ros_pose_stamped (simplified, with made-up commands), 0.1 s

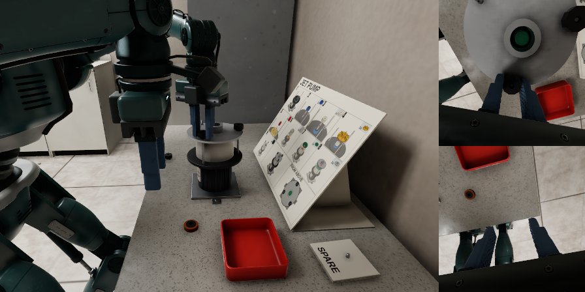R 392 -266 217, 0 1 -100, 1 -100 -1, 50. L 462 -20 183, 1 0 -100, 85 -53 1, 25. Base. Camera 462 -614 404, 6 92 -40, 100 -6 0
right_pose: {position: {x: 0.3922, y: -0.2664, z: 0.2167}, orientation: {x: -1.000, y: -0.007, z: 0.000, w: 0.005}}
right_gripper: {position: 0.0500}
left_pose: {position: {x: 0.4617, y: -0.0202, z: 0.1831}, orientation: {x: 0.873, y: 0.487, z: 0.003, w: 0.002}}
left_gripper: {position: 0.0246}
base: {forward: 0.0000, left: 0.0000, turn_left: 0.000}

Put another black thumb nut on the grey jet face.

right_pose: {position: {x: 0.3923, y: -0.2663, z: 0.2167}, orientation: {x: -1.000, y: -0.007, z: 0.000, w: 0.005}}
left_pose: {position: {x: 0.4624, y: -0.0196, z: 0.1809}, orientation: {x: 0.873, y: 0.488, z: 0.003, w: 0.002}}
left_gripper: {position: 0.0000}
base: {forward: 0.0001, left: 0.0000, turn_left: 0.000}
